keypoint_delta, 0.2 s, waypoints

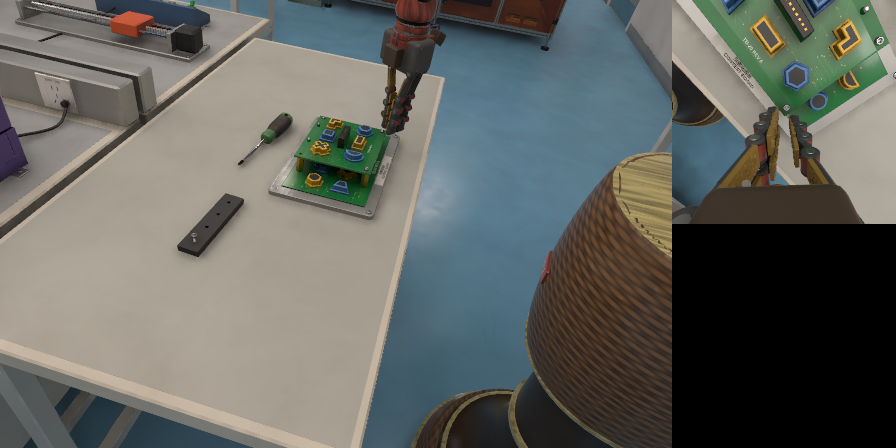R 167 459 878, 0 100 0, -65 0 76, 13. Camera 531, 7 65 76, 99 -11 0

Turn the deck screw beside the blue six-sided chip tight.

R494500506500500499500500500
